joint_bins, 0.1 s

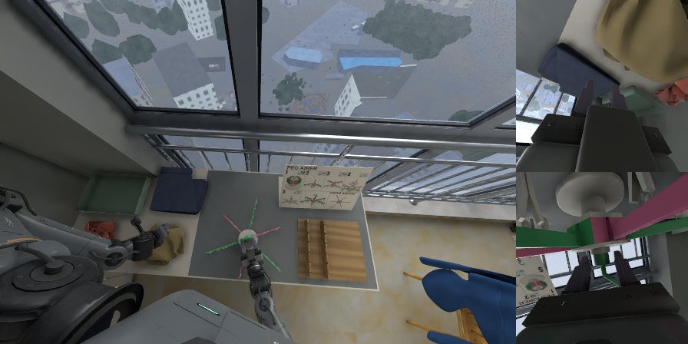R joints -24 9 -51 77 15 13 -5, 215 78 107, 70 58 -41, -64 77 0, 43. L joints 24 81 -120 119 35 -54 -60, 112 458 174, 27 33 -91, -77 64 0, 32. Torso joints 658. Base. Head 22 67. Camera 214 22 1007, 36 15 -92, 37 -93 0

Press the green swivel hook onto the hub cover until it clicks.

128 128 128 128 128 128 128 176 128 128 128 128 128 128 128 86 128 128 128 128 128 128
